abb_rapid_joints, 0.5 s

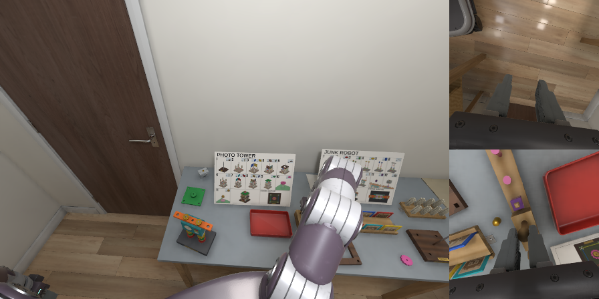R joints 51 57 32 67 0 24 -22, 333 -529 880, 0 0 -100, 50 87 0, 18. L joints 52 62 24 66 0 28 -71, 338 548 880, -1 -1 -100, 32 95 -1, 38. Torso joints 858. Base. Head -17 43. Camera 22 -25 1739, 70 -21 -69, -29 -96 0
T_ROB_R: MoveAbsJ [51.4,57.0,32.1,66.5,0.3,24.5,-21.7], vmax, fine, tool0;
T_ROB_R: g_MoveTo 17.6;
T_ROB_L: MoveAbsJ [52.4,62.5,24.3,66.0,0.1,27.7,-71.2], vmax, fine, tool0;
T_ROB_L: g_MoveTo 37.8;
Set_torso [858.1];
Set_base [0.0,0.0,0.0];
Set_head [-17.1,43.2];

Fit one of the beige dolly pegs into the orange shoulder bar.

T_ROB_R: MoveAbsJ [51.1,44.2,31.8,74.6,0.3,29.6,-21.4], vmax, fine, tool0;
T_ROB_R: g_MoveTo 9.6;
Set_base [0.0,-0.2,0.0];
